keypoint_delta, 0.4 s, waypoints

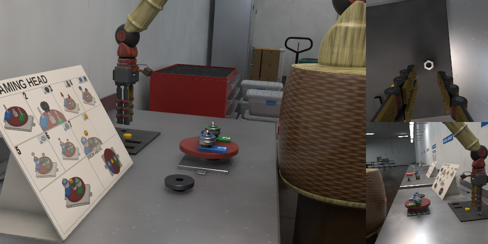R -182 312 1339, 1 100 -1, 33 0 94, 34. Camera 373, 1 23 97, 100 -5 0

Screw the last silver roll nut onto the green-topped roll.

R495509505503500501494500504
